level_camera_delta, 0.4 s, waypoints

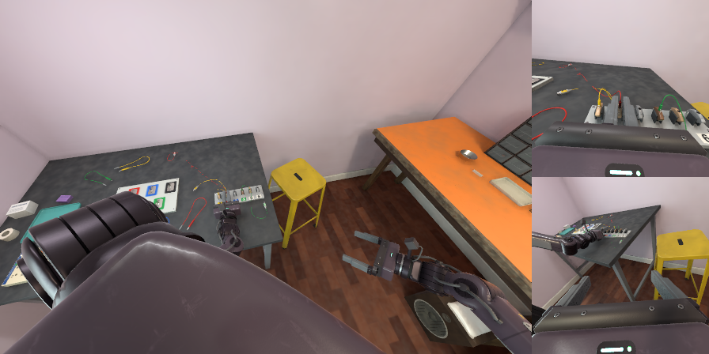R 295 619 193, -75 39 53, 64 22 74, 110. L -189 706 463, -21 13 97, 98 1 21, 8. Base. Camera 1537, 0 78 62, 100 0 0

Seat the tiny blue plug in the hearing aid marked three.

R500500500 L500500499499500500508 B500500500
